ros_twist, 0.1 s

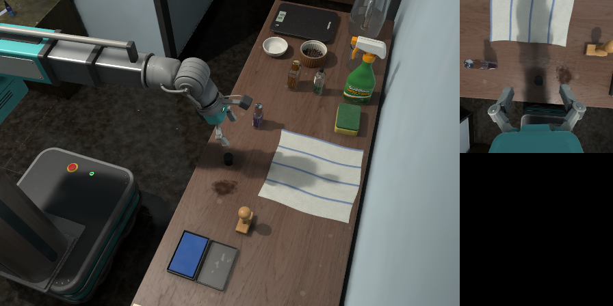R 135 -738 136, 5 -41 -91, -99 -12 0, 70. Camera -450 -972 953, 53 21 -82, 34 -94 -3

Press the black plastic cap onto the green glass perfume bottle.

twist: {linear: {x: 0.002, y: -0.001, z: -0.099}, angular: {x: 0.00, y: 0.00, z: 0.00}}
gripper: {position: 0.070}
